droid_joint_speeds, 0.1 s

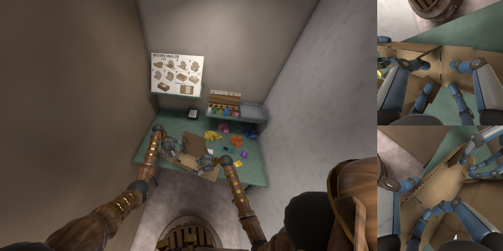R joints -30 -16 29 109 40 -68 26, 545 -143 46, 41 52 -75, 85 -52 10, 138, tips 0 -78 180, -13 0 156, 0 80 179, -45 1 177. L joints -10 26 -2 66 25 -99 -65, 659 13 41, -21 -38 -90, -22 92 -33, 67, tips 0 46 179, 45 -2 178, -1 -41 178, -46 0 179. Torso joints 529. Base. Head -8 47. Camera 112 -11 973, 67 -10 -74, -14 -99 0

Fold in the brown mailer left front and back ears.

[0.00, 0.00, 0.00, 0.00, 0.00, 0.00, 0.00, 0.36, 0.000, -0.071, -0.010, 0.000, 0.000, 0.000, -0.014, 0.056, -0.001, 0.058, -0.040, -0.010, 0.01, -0.06, 0.00, 0.10, -0.03, -0.09, 0.08, 0.62, 0.000, 0.000, 0.000, 0.000, 0.000, 0.000, 0.003, -0.012, 0.007, 0.000, 0.000, 0.000, 0.000, 0.000, 0.000, 0.00, 0.00, 0.00]
